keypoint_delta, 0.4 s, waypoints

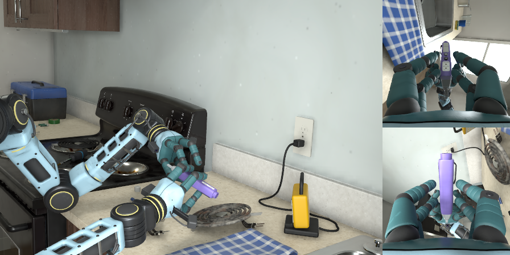R 18 335 1069, 57 -17 80, -18 93 32, 32, tips 19 -24 131, 19 24 131, -19 24 131, -19 -24 131. L 6 320 1111, 51 35 -79, 19 -94 -29, 30, tips 19 23 131, 19 -23 131, -19 -17 134, -19 17 134. Camera 514, 1 19 98, 100 -4 0

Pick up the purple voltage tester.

R500500500495524508505476492t500508500i500491500m500491500r500509500 L500500500499504501501496499t500500500i500500500m500512496r500488496
